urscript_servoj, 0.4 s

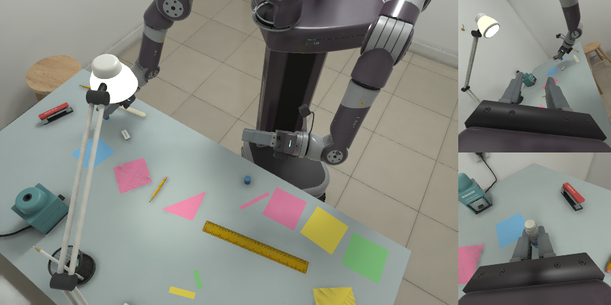R joints 104 72 50 37 137 43 19, 25 -758 77, 27 -82 -51, -96 -29 -4, 17. L joints -41 88 5 60 -73 -83 156, 331 -327 240, -38 -93 3, -61 22 -76, 47. Torso joints 823. Camera 784 -468 895, -53 11 -84, 20 98 0
servoj([1.8150, 1.2532, 0.8682, 0.6544, 2.3950, 0.7425, 0.3362]) # right
rq_move(208) # right
servoj([-0.7134, 1.5300, 0.0957, 1.0426, -1.2661, -1.4521, 2.7227]) # left
rq_move(128) # left
set_torso([0.823])

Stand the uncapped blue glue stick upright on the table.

servoj([1.8150, 1.4569, 0.8220, 0.4415, 2.4047, 0.7010, 0.3318]) # right
rq_move(255) # right
servoj([-0.7132, 1.5279, 0.1030, 1.0370, -1.2667, -1.4529, 2.7232]) # left
